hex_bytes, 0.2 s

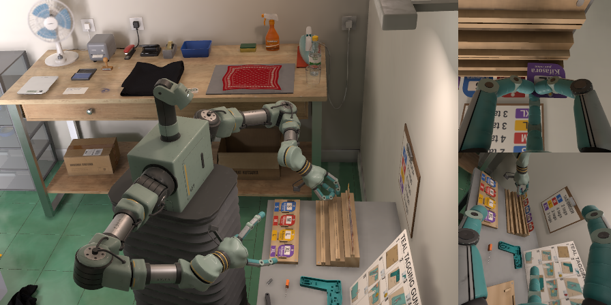R -7 1105 1212, 64 20 74, 74 -40 -54, 142, tips 0 -82 147, 71 41 147, -71 41 147. L 297 1294 1641, 70 71 -8, -26 35 90, 1, tips 0 9 133, 9 -4 133, -6 -4 145. Base. Camera 1383, -4 55 83, 100 8 0

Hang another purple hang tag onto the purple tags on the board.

8008008008008008000008008008008008008008008008008F472874977994781FFFF800800800800800800800800800800800800
